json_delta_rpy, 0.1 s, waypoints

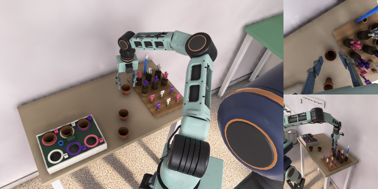R 370 -454 73, 0 0 -100, -83 -56 0, 65. Base. Camera 117 355 1018, 13 -63 -77, -96 -28 7

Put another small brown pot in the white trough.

{"arm": {"position": {"x": 0.1, "y": 0.0, "z": -13.4}, "rotation": {"roll": 0.1, "pitch": 0.0, "yaw": -0.4}}}
